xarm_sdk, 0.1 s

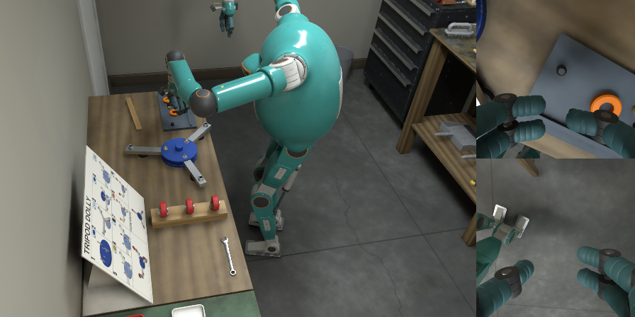R 307 -310 210, 0 0 -100, 47 -88 0, 40, tips 0 -29 145, 12 28 146, -12 28 146. L 434 185 80, -1 0 -100, 71 -70 -1, 16, tips 0 17 129, 12 -16 130, -12 -16 131. Base. Camera 46 1694 1187, 6 -75 -66, -99 -13 5
right.set_servo_cartesian([307.4, -310.0, 209.9, -179.8, -0.1, 28.0])
right.set_gripper_position(267)
right.move_thumb(0.0, -29.0, 145.3)
right.move_index(11.5, 27.7, 146.5)
right.move_middle(-11.5, 27.7, 146.3)
left.set_servo_cartesian([434.4, 184.7, 80.0, -179.5, 0.1, 45.6])
left.set_gripper_position(107)
left.move_thumb(0.0, 17.1, 129.3)
left.move_index(11.5, -16.1, 130.4)
left.move_middle(-11.5, -15.8, 130.7)
base.move(0.0, 0.0, 0.0)

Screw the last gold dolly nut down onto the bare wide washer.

right.set_servo_cartesian([307.2, -310.1, 210.0, -179.8, -0.1, 28.0])
right.set_gripper_position(265)
right.move_thumb(0.0, -29.1, 145.2)
right.move_index(11.5, 27.5, 146.4)
right.move_middle(-11.5, 28.3, 146.3)
left.set_servo_cartesian([431.5, 128.8, 81.0, -179.5, 0.1, 41.6])
left.set_gripper_position(110)
left.move_thumb(0.0, 17.2, 129.3)
left.move_index(11.5, -16.3, 130.3)
left.move_middle(-11.5, -16.4, 130.0)
